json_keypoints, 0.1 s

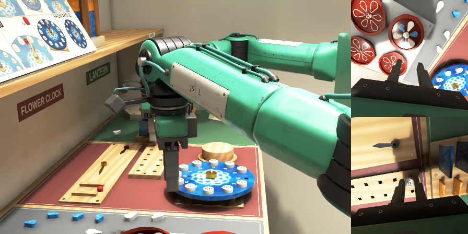R 657 -169 43, 0 0 -100, 0 -100 0, 21. L 509 351 137, 0 0 -100, 28 -96 0, 36. Base. Camera 381 1021 435, 17 -95 -26, -99 -16 -3
{"right": {"points": [656.7, -169.6, 163.1, 656.4, -148.9, 43.2, 656.6, -189.9, 43.1]}, "left": {"points": [508.9, 351.0, 256.8, 516.3, 324.2, 136.7, 500.8, 378.2, 136.8]}, "base": [0.0, 0.0, 0.000]}

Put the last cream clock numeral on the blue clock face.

{"right": {"points": [642.9, -155.4, 170.3, 642.7, -145.0, 50.4, 642.8, -165.1, 50.3]}, "left": {"points": [508.7, 351.1, 256.8, 516.1, 324.3, 136.8, 500.7, 378.2, 136.9]}, "base": [0.1, 0.0, 0.000]}
